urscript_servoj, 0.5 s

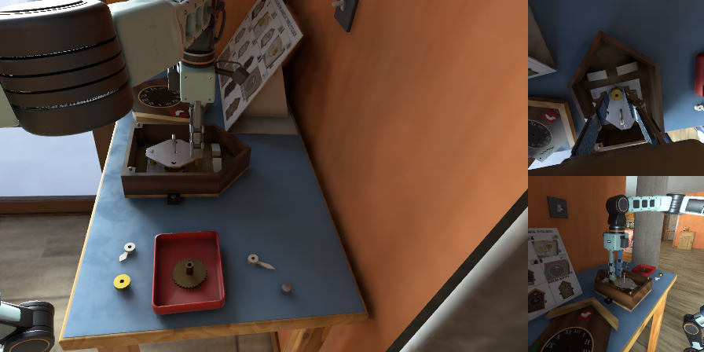R joints 17 79 81 86 -78 82 -104, 545 234 72, 0 0 -100, -15 -99 0, 34. Torso joints 358. Camera 426 -377 540, 32 68 -66, 94 -32 13
servoj([0.2997, 1.3820, 1.4101, 1.5007, -1.3692, 1.4294, -1.8231])
rq_move(191)
set_torso([0.358])

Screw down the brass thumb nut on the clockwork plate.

servoj([0.3015, 1.3943, 1.4271, 1.5004, -1.3846, 1.4453, -2.0974])
rq_move(254)
